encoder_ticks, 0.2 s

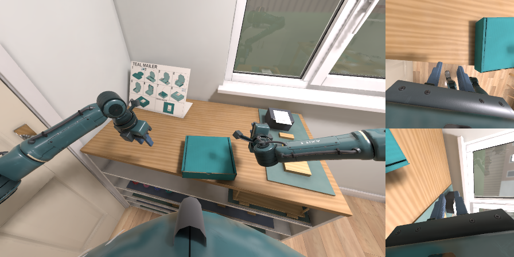R joints 87 50 -125 113 -5 -74 28, 556 -275 1002, 91 -23 -34, 34 -4 94, 22. L joints 54 44 -54 105 67 -89 30, 485 181 1001, 18 -19 -96, -36 -93 12, 36. Torso joints 488. Base. Camera 112 -1 1421, 73 -1 -68, -1 -100 0
3041,2614,625,3337,1995,1206,2361,22,2663,2552,1431,3246,2807,1034,2384,36,488,0,0,2048

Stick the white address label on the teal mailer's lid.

3046,2640,640,3271,2021,1230,2362,22,2664,2552,1432,3247,2808,1033,2384,36,487,0,0,2048
